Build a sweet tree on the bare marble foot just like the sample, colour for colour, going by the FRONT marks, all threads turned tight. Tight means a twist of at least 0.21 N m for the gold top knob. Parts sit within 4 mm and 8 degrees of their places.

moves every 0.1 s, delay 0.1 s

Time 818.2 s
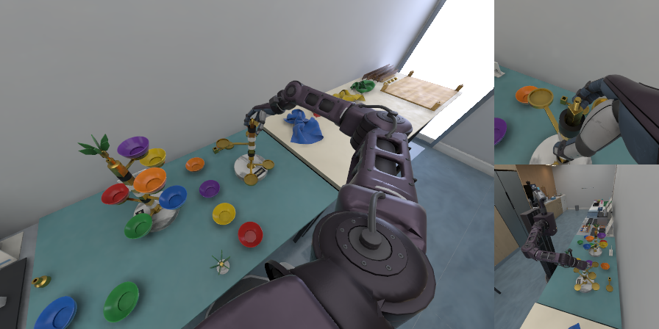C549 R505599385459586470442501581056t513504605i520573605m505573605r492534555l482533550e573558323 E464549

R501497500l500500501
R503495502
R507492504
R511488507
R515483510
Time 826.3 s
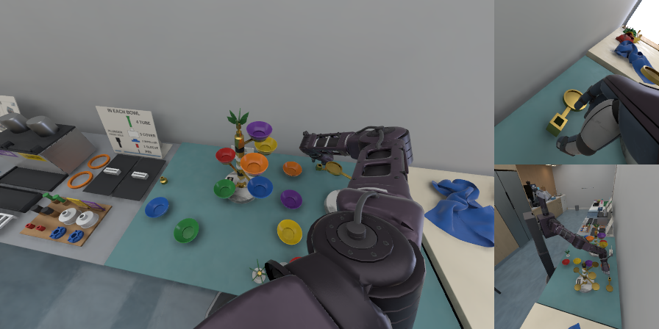C549 R588647382509596528599494490029t513511604i513568605m505536563r492534555l482533550e576567320 E464549

R507508498
hold
hold
hold
R500503500t500502500i500498500
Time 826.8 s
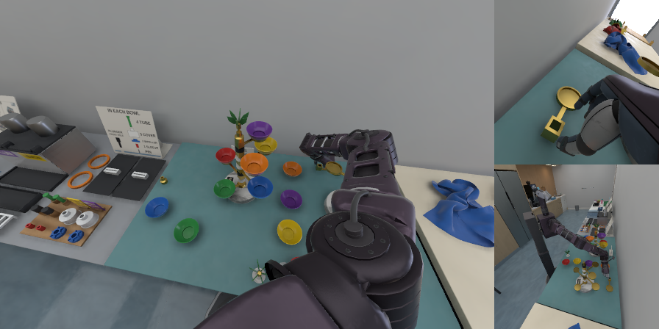C549 R590650382511596526598493484029t513511604i513568605m505536563r492534555l482533550e573569321 E464549

R500509502t501508499i501492499m500500498r500500499
R500516505t500503500i500497500m500500499r499500500
R500520507t500509499i500491499m500500498r500500499l500500499
R501519506t499499500i499501500m500500501r500500501l501500500
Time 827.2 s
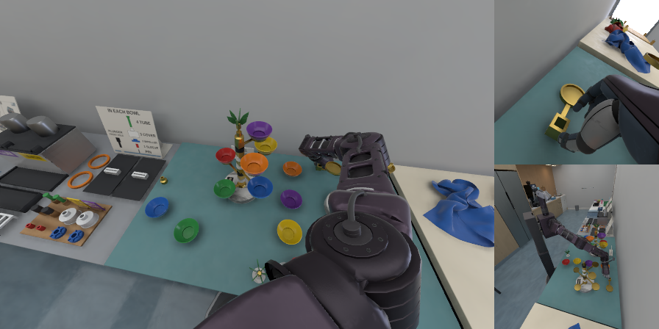C549 R591654383511596526598493484021t513516604i513563605m505536562r491534555l482533550e571572322 E464549

R501516504501501500500i500502500
R500511502l500500501
R499508501
hold
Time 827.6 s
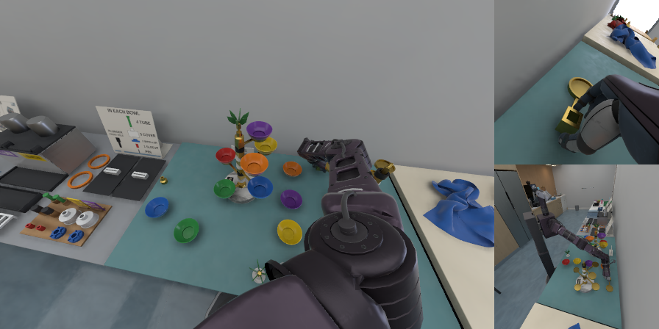C549 R591660385511596526598493483022t512515604i513563605m505536562r492534556l482533550e565578323 E464549

hold
hold
Rt501505500i500496500
hold
Ri500496500
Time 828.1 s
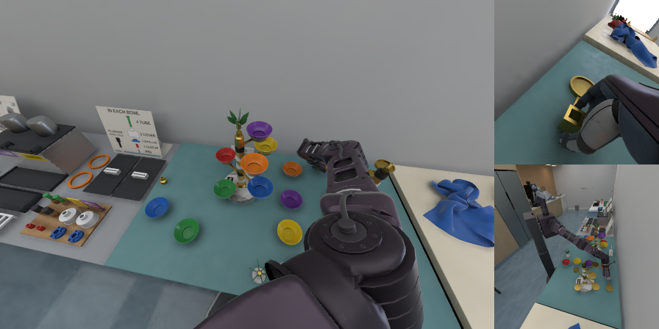C549 R591661385511596526598493483019t513517604i513562605m505536562r492534556l482533550e563579323 E464549

Rt500503500i500496500
Rt500503500i500496500
Ri500496500
Rt500503500i500496500
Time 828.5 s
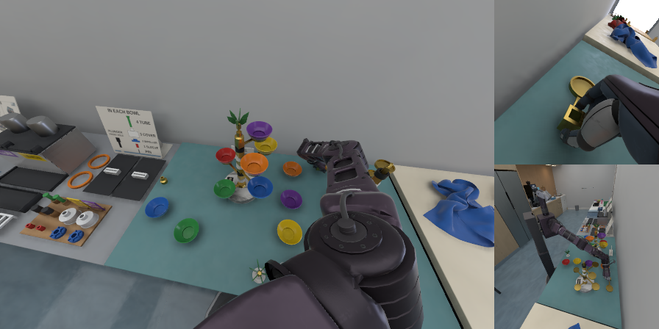C549 R591661385511596526598493483013t513521604i513557605m505536562r492534556l482533550e563579323 E464549

Rt500503500i500498500
Rt500505499i500494498
Rt502519494i503481493m500500498r500500498l501500498
Rt503530487i505470486m500500497
Rt504533484i506468483r500500497l501500498
Rt504533484i506468483m500500497l501500498
Rr500500498
Rm500500497r500500498l500500498
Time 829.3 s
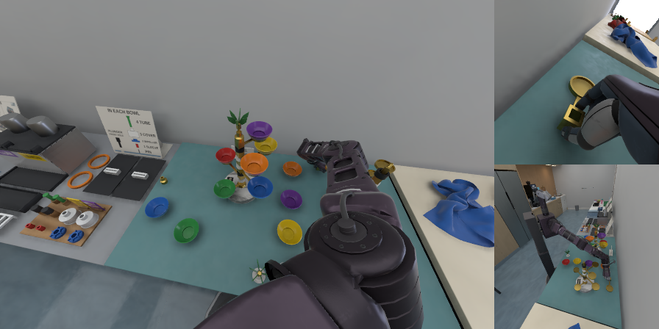C549 R591661385511596526598493483009t513524604i513554605m505536559r492534553l483533548e563579323 E464549

Rr500500498l500500498
hold
Rm500500497r500500498l500500498
R500496499
R500492499
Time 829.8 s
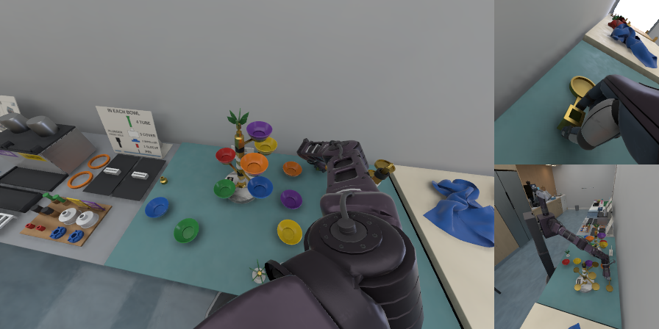C549 R591661385511596526598493483008t513524604i513554605m505536556r492534550l482533545e563579323 E464549

R499484499500499500500m500501499r500501498l500501499
R498475498500498500500
R496464495500495500500
R493454491500490500500
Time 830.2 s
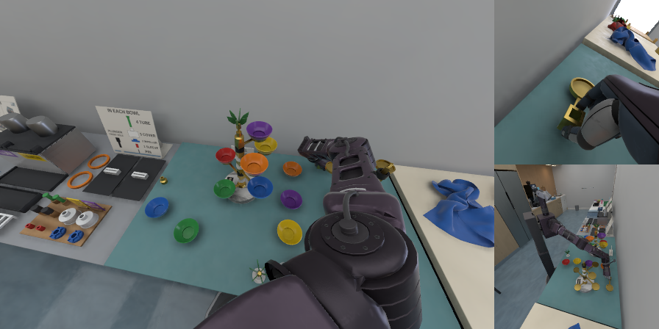C550 R591656385511596526598493484009t513525604i513555605m505537553r492534548l482534543e567575322 E464549

R489446485500482499500
R485441480500474499500m500500499r499501499l500501499
R482438477500469500500
R480437475500466500500
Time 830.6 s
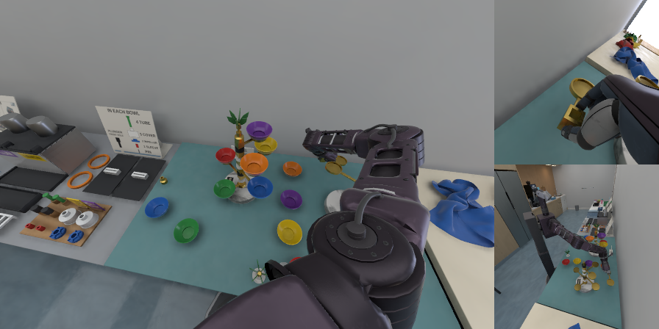C550 R587638381506596528600493504009t513525604i513555605m505537553r492535547l482534543e583561314 E464549

R478436475499464500500
R478436474499463500500e533473446
R478436475500463500500e527479446
R478437475500463500500
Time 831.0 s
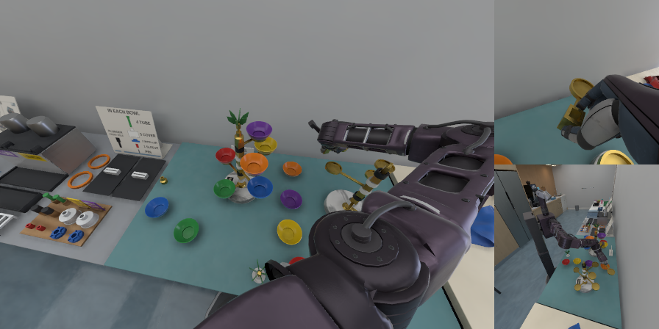C549 R579615372493596527588493546009t514525604i513555605m505537552r491535547l482535542e597548297 E464549

R477436476500463500500
R477437476500463500500t503532484i507467482r500501500
R477436476500463500500
R477436476500463500500
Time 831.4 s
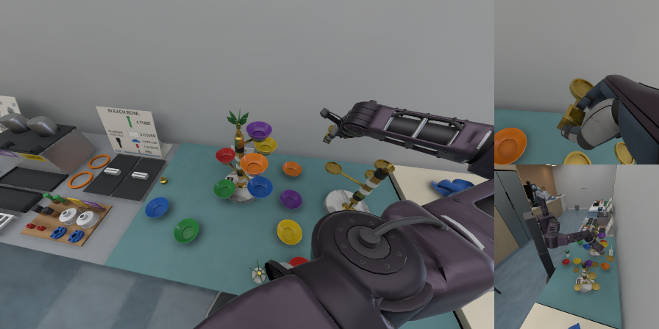C549 R570589361480596520553493584009t514525604i513555605m505537552r491536547l482535542e605540275 E464549

R477435477500463500500e502490474
R476434477501463501500e501496483
R477438478501465501500t502531485e501503494
R479444480501468501500
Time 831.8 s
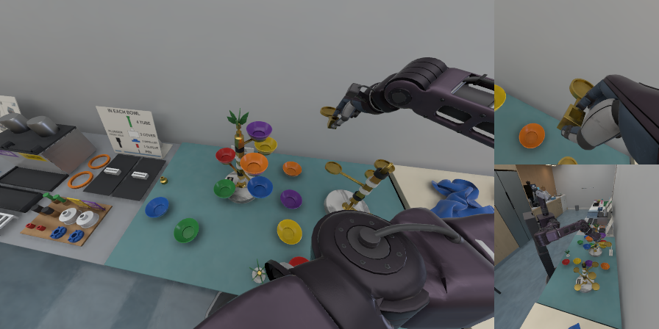C549 R563568353475596511516493598009t514525604i513555605m505537552r491536547l482535542e605537268 E464549

R483456485500474501500
R487467490500480501500
R491480494500488501500e499497505
hold
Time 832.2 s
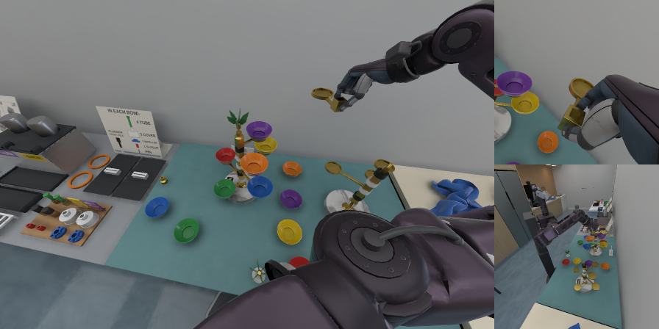C549 R558552347472596502482493598009t513525604i513555605m505537552r491536547l482535542e605538270 E464549

R497496499
hold
hold
hold
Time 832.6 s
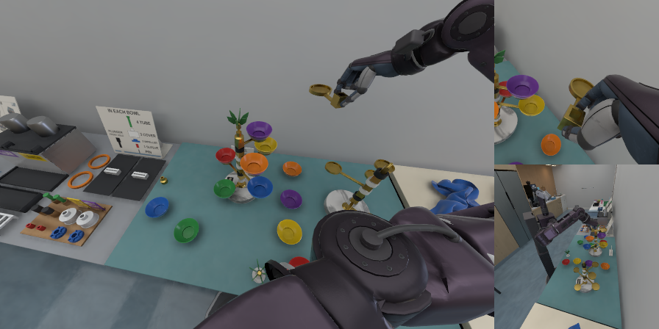C549 R557549346471596500477493597009t513525604i513555605m505537552r491536547l482535542e605536270 E464549

hold
R498499500
R498499501
hold
R498499501
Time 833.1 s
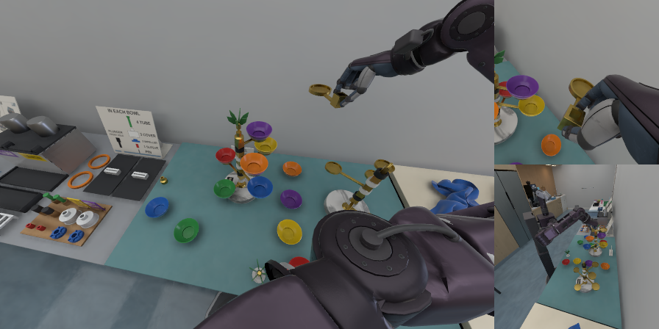C549 R556549346471596500477493597009t513525604i513555605m505537552r491536547l482535542e605536270 E464549

hold
hold
B497499498
B490494494
B479488486
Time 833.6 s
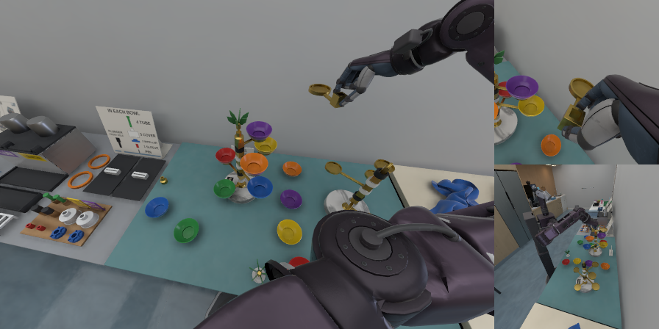C550 R556549346471596500477493597009t513525604i513555605m505537552r491536547l482535542e606536269 E464549

B466481479
B456477472
B448473468
B444470464
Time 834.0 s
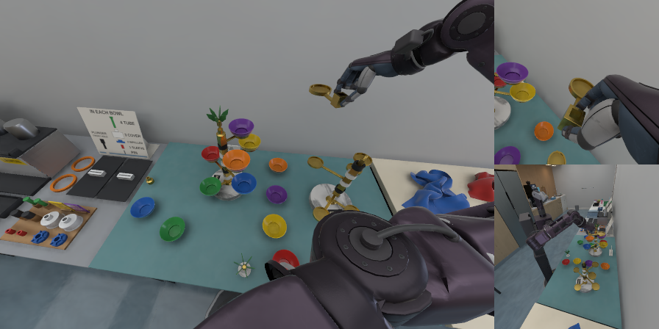C550 R557550346471596500478493597009t513525604i513555605m505537552r491536547l482535542e606536269 E465549

R497499498 B441469463
B441469463
B444471464
B449473467
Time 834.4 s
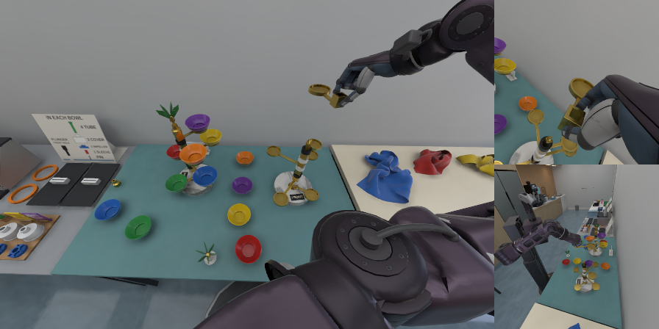C549 R556550346471596500477493597009t513525604i513555605m505537552r491536547l482535542e605536270 E464549

B457477473
B466482479
B478488485
B490494493
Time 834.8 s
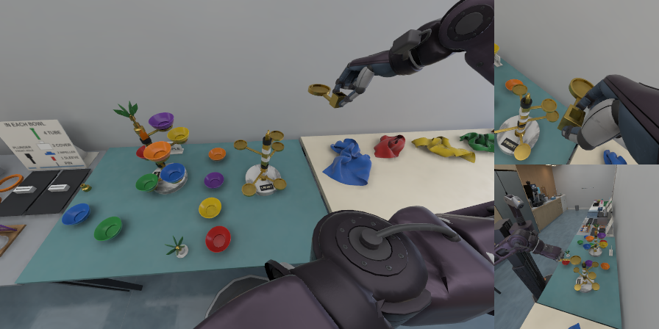C549 R556550346471596500478493597009t513525604i513555605m505537552r491536547l482535542e604536271 E464549

hold
hold
hold
hold
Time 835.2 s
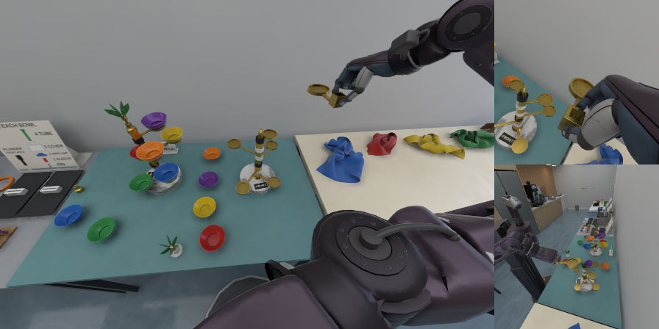C549 R556550346471596500477493597009t513525604i513555605m505537552r491536547l482535542e605536270 E464549

hold
hold
hold
R496505498500497500500
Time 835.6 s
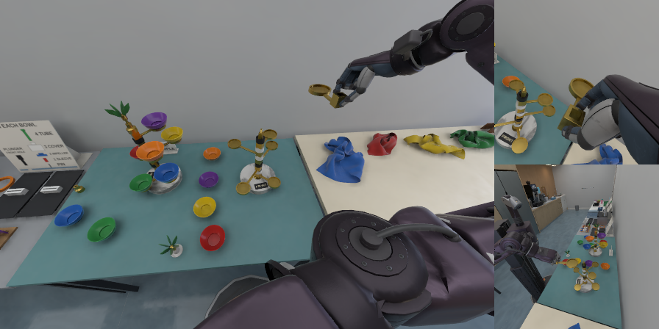C549 R556550346471596500477493597009t513525604i513555605m505537552r491536547l482535542e605536270 E464549

R494513494500492500500
R490525490500485500500
R486536486501479500500
R482547482501473500500
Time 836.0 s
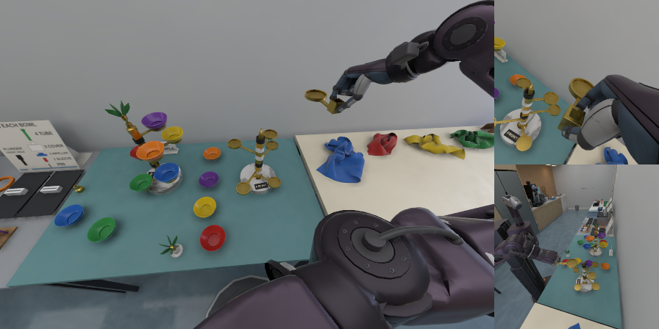C549 R555554344471596497469493595009t513525604i513555605m505537552r491536547l482535542e605539269 E464549

R480554479500470500500
R478558477500468500500
R478559477500467500500
R477560476500466500500
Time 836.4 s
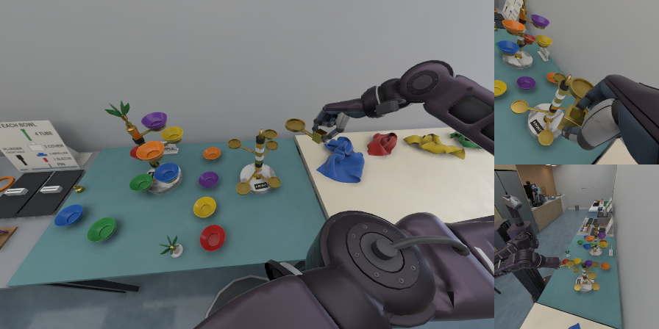C549 R548573337474596488437493577009t513525604i513555605m505537552r491536547l482535542e607547268 E464549

R478559477500466499500
R478559477501466499500
R478559477501466500500
R478559476500466500500
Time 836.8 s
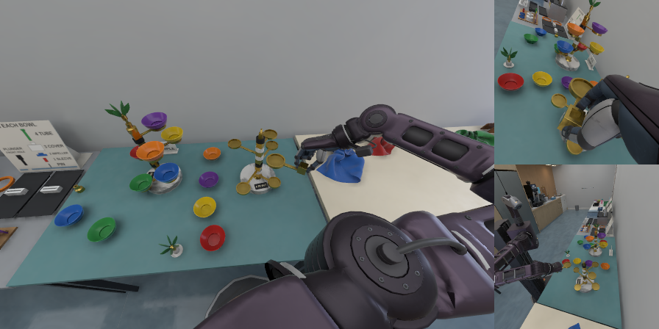C549 R541596328482596478410493543009t513525604i513555605m505537552r491536547l482535542e606552274 E464549

R478558476500466500500
R477559476500466500500
R477559476501466500500
R478559476501467500500
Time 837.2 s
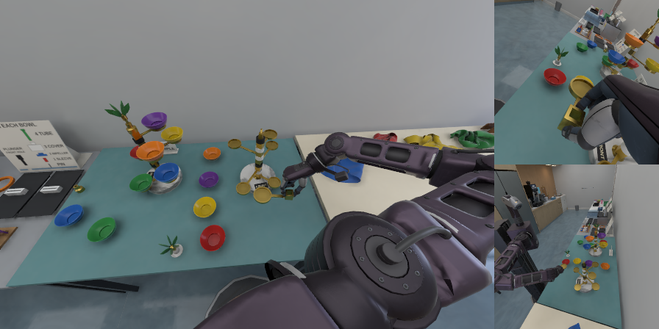C549 R533619319493596472400493501009t513525604i513555605m505537552r491536547l482535542e601554289 E464549

R479557477501468500500
R480552478500470500500
R482545480501474500500
R487533485501480500500e467518529
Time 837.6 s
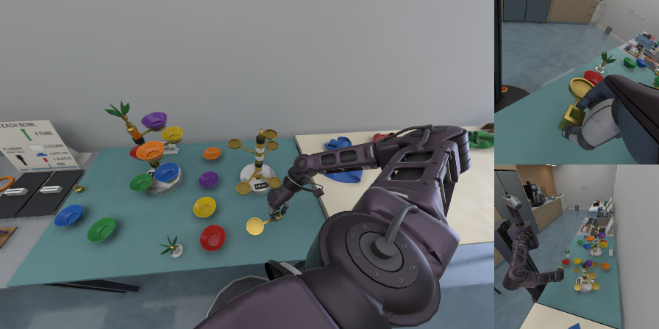C549 R526641310505596472408493460009t513525604i513555605m505537552r491536547l482535542e587557311 E464549

R491522489501487500500e479515516
R495510495500493500500e491510506
R498503497e497503502
hold
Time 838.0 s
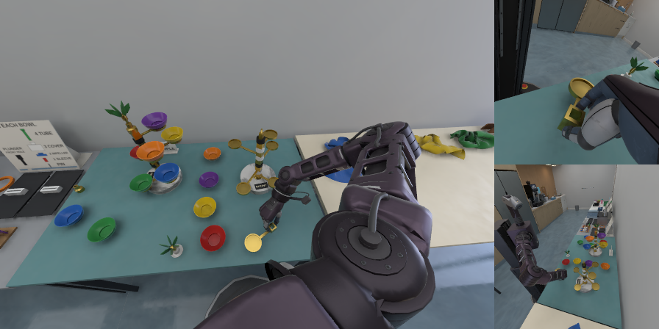C549 R522651306511596474419493442009t513525604i513555605m505537552r491536547l482535542e578563319 E464549

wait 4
R500499499
hold
hold
R500503499498500501500
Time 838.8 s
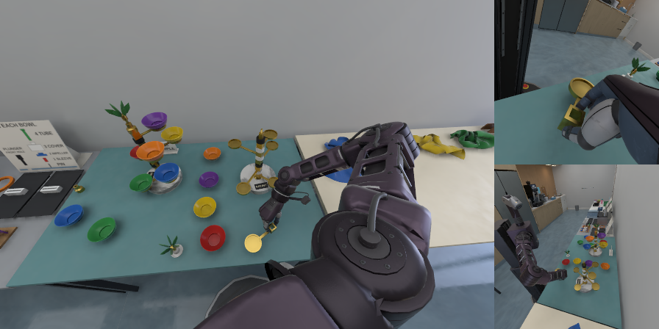C549 R523651306511596474419493442009t513525604i513555605m505537552r491536547l482535542e578563319 E464549

R500508500497500501500
R501514500495501501500
R501518500494501500500
R501518500495500500500
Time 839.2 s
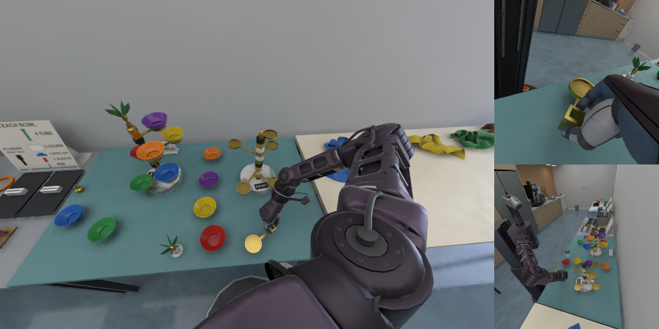C549 R523654306510595471419491443009t513525604i513555605m505537552r491536547l482535542e576565320 E464549

R501515500497500500500
R500510500
R500505499
R499502499e501505498
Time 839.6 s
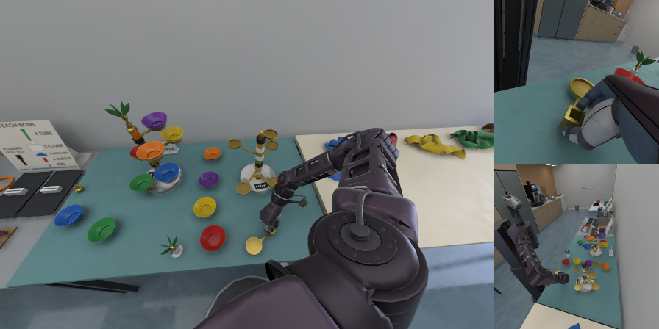C549 R524660305510593466418488444009t513525604i513555605m505537552r491536547l482535542e572569321 E464549

hold
hold
hold
hold
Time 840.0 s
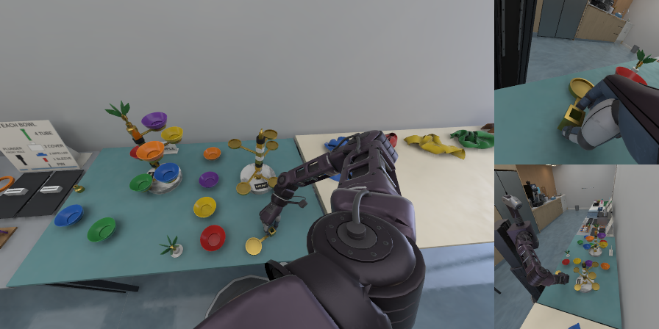C549 R523660305510594466418488444009t513525604i513555605m505537552r491536547l482535542e573570321 E464549

Rt500517494i503481493
Rt501500500i500499500
Rt500498500i500502500
Rt500497500i500504500
Rt500490500i500510500m500499502r500500501l500500501
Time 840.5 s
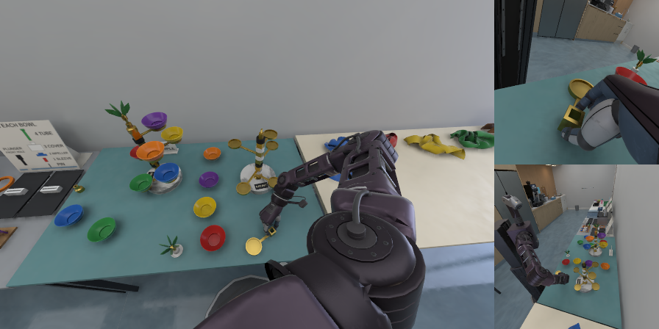C549 R523660305510594466418488444012t512522604i512557605m505537552r491536547l482535542e573570321 E464549

Rt500485500i500513500m500499506r500497503l500498504
Rt500490500i500508500m500498506r500499504l500499503
Rt500496500m500500505r500498504l501498503
Rm500501504r500500505l501499504
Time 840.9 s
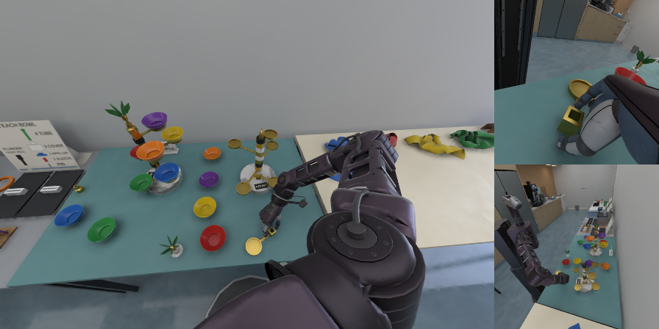C549 R523660306510594466418488444030t512510604i512569605m505536557r491534550l481533545e573570321 E464549

Rm500501503
Rm500500502r500500502
Rr500500501
Rm500500501r500500501l500500501
hold
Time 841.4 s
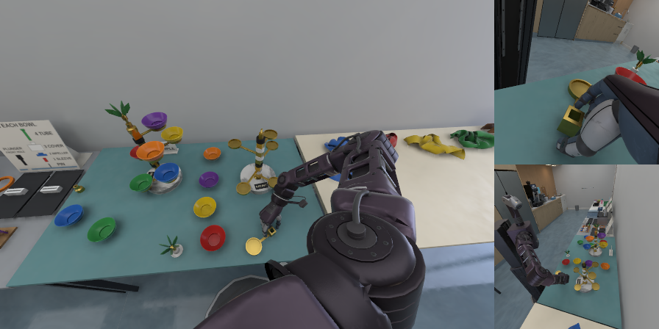C549 R523660306510594466418488444030t512510604i512569605m505536562r492534555l482532550e573570321 E464549

R500498499
R500494499
R499488500500499500500
R499482501499499500500
R496477503498499498500
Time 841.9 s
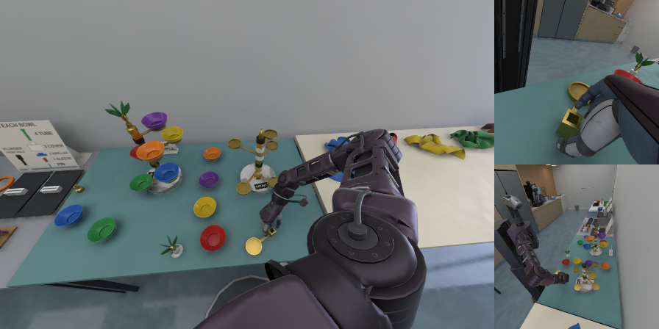C549 R524658306510594466419488443030t512510604i512569605m505536562r491534555l482532550e574569321 E464549

R493474508496499495500
R488475513493499493500
R484479517491498491500
R484485517491498490500
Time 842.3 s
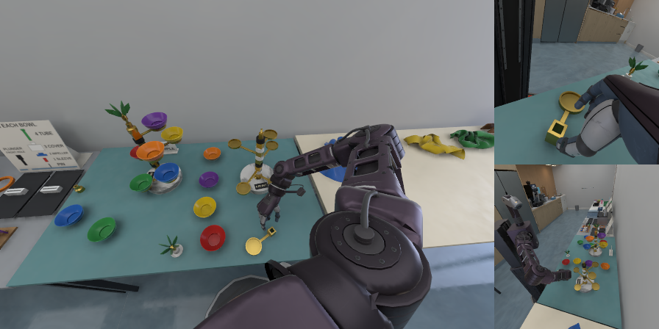C549 R520648310517590459419490443030t512510604i512569605m505536562r491534555l482532550e572566323 E464549

R486490514493499491500
R491494509495499494500
hold
hold
